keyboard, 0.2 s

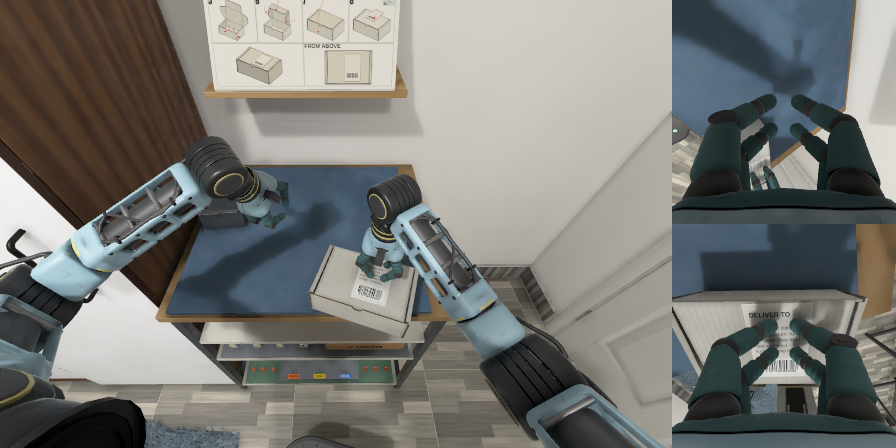R 98 539 349, 1 100 3, 94 0 -33, 12, tips 18 -14 131, 19 14 132, -19 14 131, -19 -14 131. L -133 439 443, 17 85 50, 28 -52 80, 14, tips 19 15 131, 19 -15 131, -19 -15 131, -19 15 131. Base. Head 14 48. Camera 647, 0 75 67, 100 0 0

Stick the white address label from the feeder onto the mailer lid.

R> d2 f8 s1 x1 L> s1
